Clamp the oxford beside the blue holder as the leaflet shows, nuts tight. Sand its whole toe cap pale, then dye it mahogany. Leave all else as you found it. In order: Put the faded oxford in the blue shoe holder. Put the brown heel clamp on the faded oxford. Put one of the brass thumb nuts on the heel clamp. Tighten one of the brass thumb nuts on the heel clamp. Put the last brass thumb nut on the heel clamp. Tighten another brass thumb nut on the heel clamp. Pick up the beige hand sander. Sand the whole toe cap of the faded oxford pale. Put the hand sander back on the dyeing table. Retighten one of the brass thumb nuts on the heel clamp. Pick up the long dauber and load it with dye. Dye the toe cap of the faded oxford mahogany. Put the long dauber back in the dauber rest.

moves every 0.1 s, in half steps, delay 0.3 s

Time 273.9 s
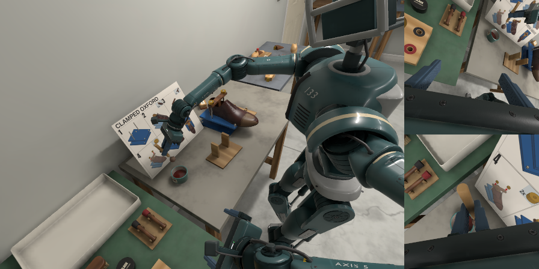C542 R445662409451583474453501588012e530598467 L500640312457569559548463579110e591573265

R519520466
R510526483
R503532494
R500532500
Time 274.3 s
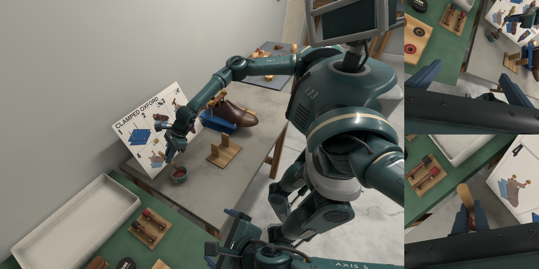C542 R449664400452584474453501588012e529598464 L500640312457569559548463579110e591573265

R500530500
R500530500
R500526500
R500520500
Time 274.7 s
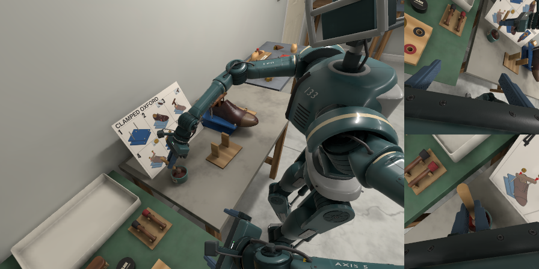C542 R450671399452584474453501588012e529601462 L500640312457569559548463579110e591573265

hold
hold
hold
hold
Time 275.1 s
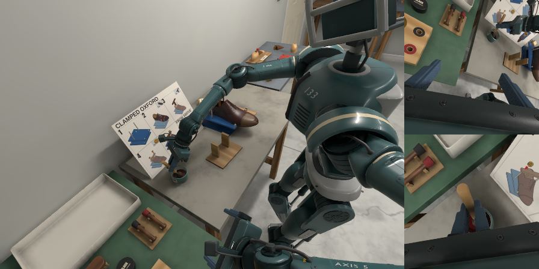C542 R450676399452584474453501588012e529605460 L500640312457569559548463579110e591573265

R500490500
R500480500
R500474500
R500474500
